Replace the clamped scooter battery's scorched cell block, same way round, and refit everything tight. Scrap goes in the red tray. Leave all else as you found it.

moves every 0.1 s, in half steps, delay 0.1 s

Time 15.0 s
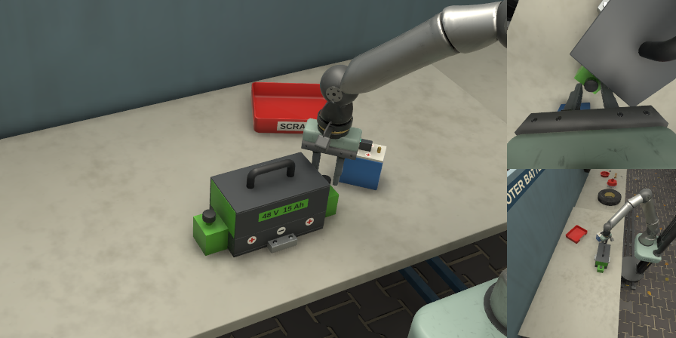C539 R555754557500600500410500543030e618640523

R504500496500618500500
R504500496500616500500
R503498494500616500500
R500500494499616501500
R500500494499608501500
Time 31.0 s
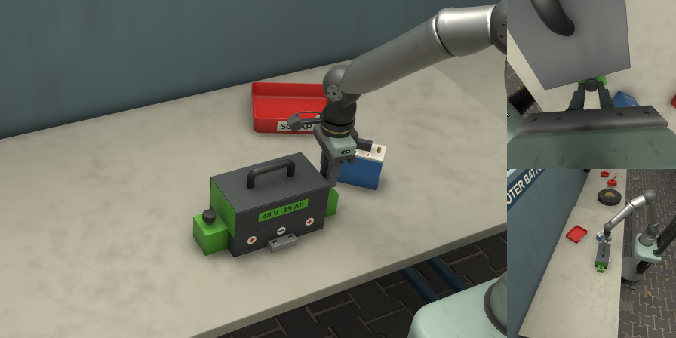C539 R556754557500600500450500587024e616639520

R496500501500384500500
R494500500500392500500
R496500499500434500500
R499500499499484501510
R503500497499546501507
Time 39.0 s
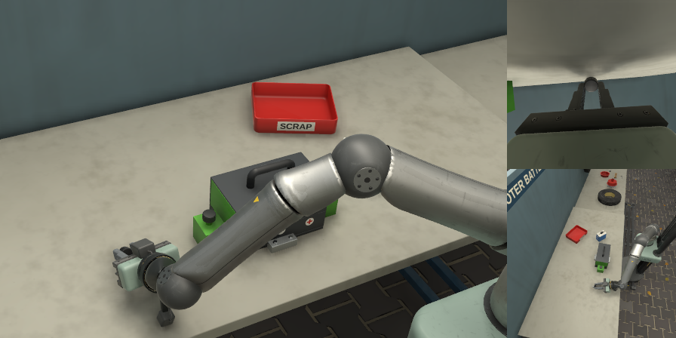C539 R457767512449543575417500444024e556686483

hold
hold
hold
R500500500500500500510
R500500500500500500506
hold
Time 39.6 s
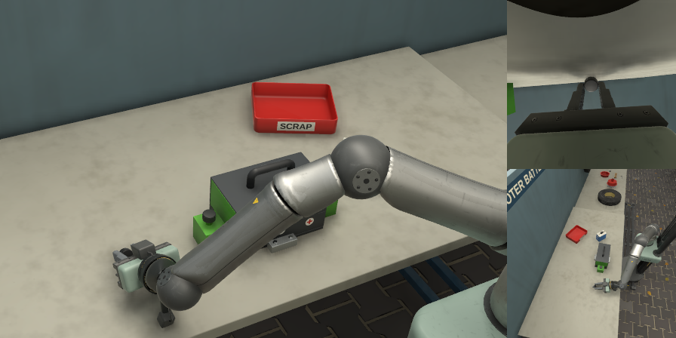C539 R457768512449543575417500444031e556686483

hold
hold
hold
R503484494500500500506
R507468490499502501500
R511464491487508507500e514470514
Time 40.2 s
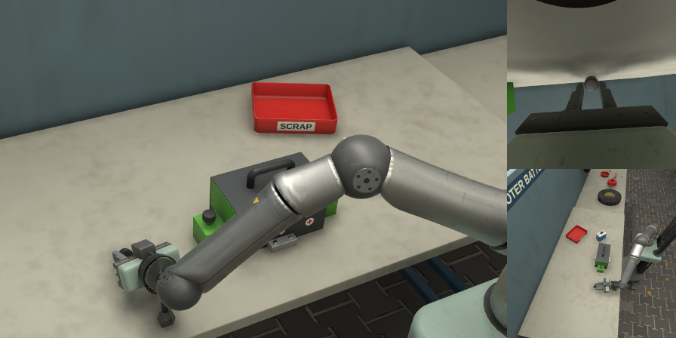C539 R457765511449543575417500444036e557683483

R513470496473514513500
R520472502459522519500
R527470504451530525500
R531470511448536525500
R533472512447538524497
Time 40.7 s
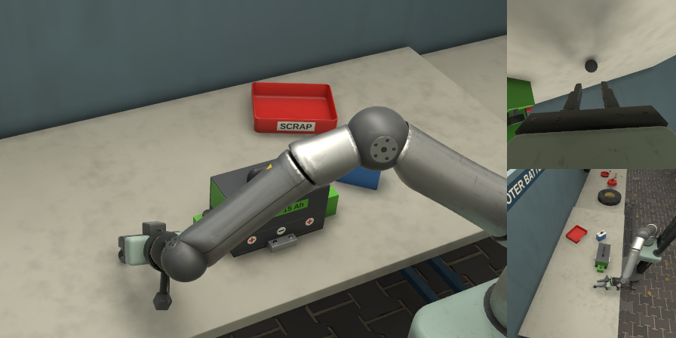C539 R463757511455559567411469467036e564672492

R534472513448540522500
R534472516451544519500
R534474516454546516500
R536474518454548514500
R537476516455550512500
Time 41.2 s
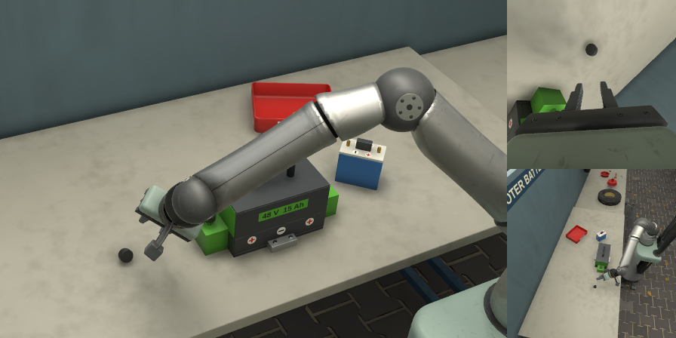C539 R472749515466579551418449525033e573662503

R537476516456552511500
R537476516458554506500
R537474519460556504497
R536476518462558502500e522494535
R539476518465558499500
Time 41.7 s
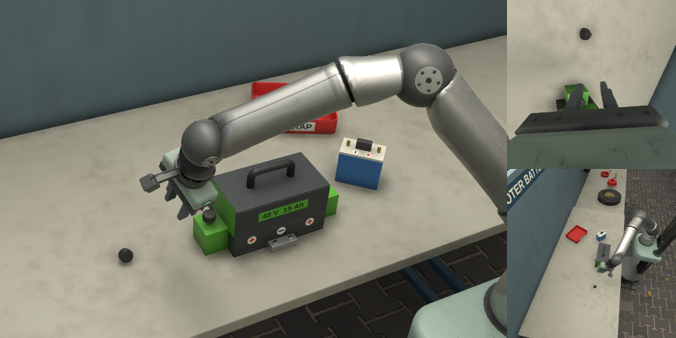C539 R483742519480593529450465579030e580658512

R540476519466560495500
R540480516467560494500
R539486518472556492500
R536494518476552491500
R523504511483538492500
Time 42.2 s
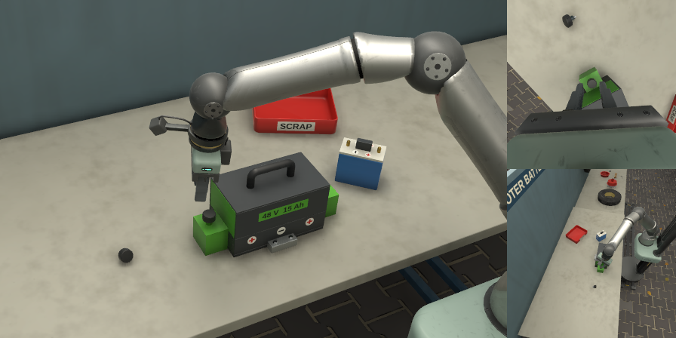C539 R494737524495600507501493600030e585657518

R511512505490524493500
R504512501496512496500
R500508500499504499500
hold
R500502500
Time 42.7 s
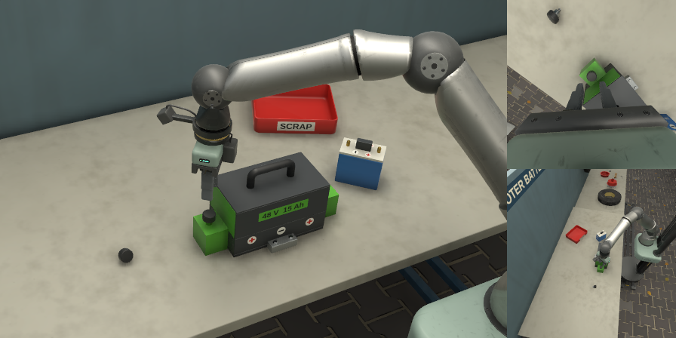C539 R496739525500600500518500598030e584658519

hold
hold
R500516500
R499534501
R499550501
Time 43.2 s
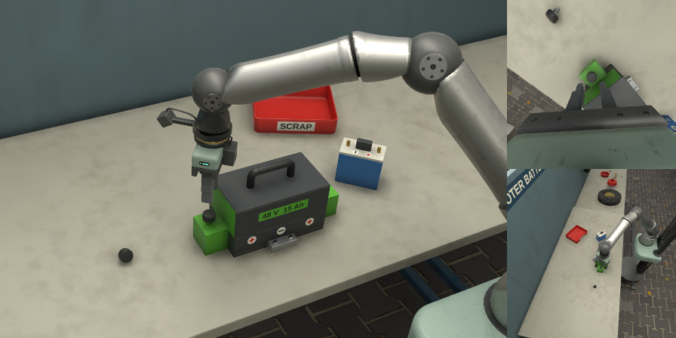C539 R496743525500600500518500598030e583659520

R500558500
R500550500
R500534500
R500520500
R500512500
